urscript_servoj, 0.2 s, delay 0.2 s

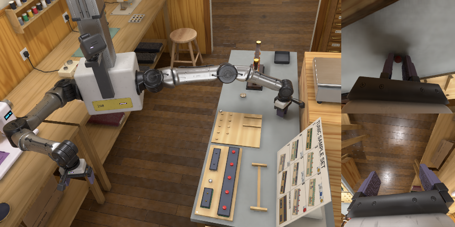R joints 98 21 -87 83 97 -97 62, 576 -72 237, 0 0 -100, 0 -100 0, 94. L joints 56 95 -121 31 152 -65 -36, 62 914 19, 0 0 -100, 70 -72 0, 24. Torso joints 236. Base. Camera 1348 426 1243, -74 -8 -66, 1 99 -12
servoj([1.7166, 0.3721, -1.5221, 1.4418, 1.6929, -1.6884, 1.0805]) # right
rq_move(0) # right
servoj([0.9767, 1.6652, -2.1055, 0.5463, 2.6504, -1.1354, -0.6323]) # left
rq_move(190) # left
set_torso([0.236])
set_base([0.000, 0.000, 0.0000])

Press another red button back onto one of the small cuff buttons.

servoj([0.9756, 1.6432, -2.1607, 0.5214, 2.7132, -1.1323, -0.6535]) # left
set_base([0.000, 0.000, 0.0001])
